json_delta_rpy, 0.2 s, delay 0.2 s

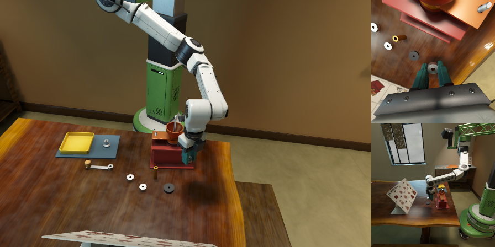R 525 511 134, 0 -1 -100, -93 38 0, 25. Base. Camera 1128 752 800, -72 -33 -61, -49 87 11

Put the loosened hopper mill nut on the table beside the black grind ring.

{"arm": {"position": {"x": 0.5, "y": 0.0, "z": -27.3}, "rotation": {"roll": 0.3, "pitch": -0.1, "yaw": -23.5}, "grip": 0.22}}
